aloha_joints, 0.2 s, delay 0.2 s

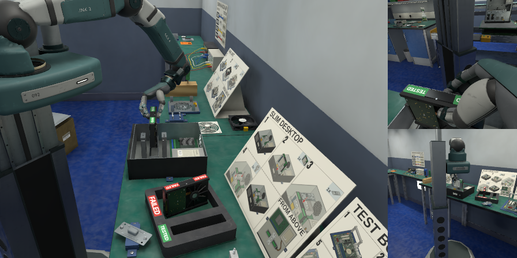R joints -82 76 66 92 -122, 155 386 180, 43 -54 -72, -78 -63 0, 19, tips 16 28 124, 24 62 126, 7 63 125. Torso joints 857. Base. Camera 832 -373 661, -48 74 -47, 83 55 2
[-1.423, 1.335, 1.156, 1.612, -2.131, 0.20, 0.016, 0.028, 0.124, 0.024, 0.062, 0.126, 0.007, 0.063, 0.125, 0.857, 0.000, 0.000, 0.000]

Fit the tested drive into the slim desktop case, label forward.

[-1.424, 1.402, 1.099, 1.599, -2.130, 0.04, 0.021, 0.055, 0.115, 0.022, 0.048, 0.120, 0.006, 0.051, 0.120, 0.857, 0.000, 0.000, 0.000]
